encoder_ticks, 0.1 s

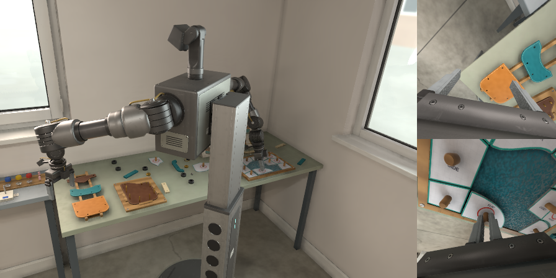R joints -4 81 -120 100 17 -20 -94, -160 -564 40, -29 -1 -96, 5 -100 0, 12. L joints 75 27 -97 70 -73 -8 133, 577 259 132, 0 0 -100, 0 -100 0, 110. Torso joints 841. Base. Camera -482 1143 970, 34 -85 -41, -92 -39 5
2006,2969,688,3191,2241,1826,982,12,2900,2352,945,2847,1223,1956,3562,110,841,0,0,2048

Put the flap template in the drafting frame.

2006,2961,690,3184,2238,1824,987,0,2900,2352,945,2847,1223,1956,3562,110,841,0,0,2048
